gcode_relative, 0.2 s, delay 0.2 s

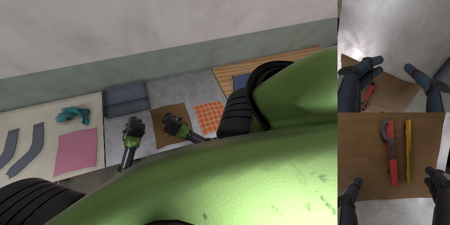R 287 -119 76, 0 0 -100, -99 17 0, 122, tips 0 -71 146, 12 68 148, -12 68 148. L 341 80 101, 0 0 -100, 98 17 0, 40, tips 0 29 145, 12 -28 147, -12 -28 147. Base. Head -24 67. Camera 84 -24 861, 35 -16 -92, -40 -91 0

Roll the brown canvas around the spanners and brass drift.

T1 G91 G1 X-4.0 Y-0.4 Z-0.3 A0.0 B0.0 C0.0 S121.2
T1 M100 (thumb) 0.0 9.8 0.3
T1 M100 (index) 0.0 -10.0 0.1
T1 M100 (middle) 0.0 -9.9 0.1
T2 G91 G1 X-6.1 Y-0.5 Z-1.4 A0.0 B0.0 C0.0 S45.5
T2 M100 (thumb) 0.0 5.7 0.0
T2 M100 (index) 0.0 -5.1 -0.1
T2 M100 (middle) 0.0 -5.1 -0.1
